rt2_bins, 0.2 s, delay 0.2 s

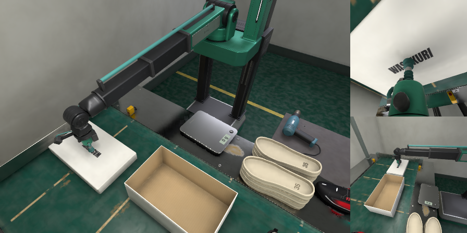R 961 -51 812, 0 0 -100, -32 -95 0, 40. Camera 1179 543 1547, -56 -42 -71, -60 80 0

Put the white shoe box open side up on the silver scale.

0 127 141 150 128 128 123 0
